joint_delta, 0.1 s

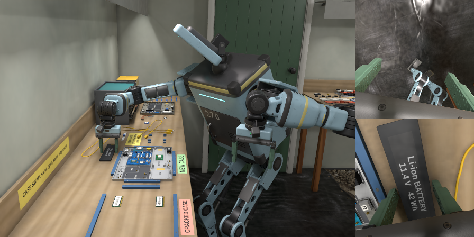R joints 99 48 -72 94 76 -93 -12, 548 -296 14, 1 0 -100, 82 -58 1, 59. L joints 137 90 -92 135 -80 100 -106, 334 389 153, 0 0 -100, 47 -88 0, 110. Torso joints 364. Base. Camera 1128 1029 591, -57 -77 -28, -80 59 1

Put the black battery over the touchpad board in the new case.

R500500500500500500500489
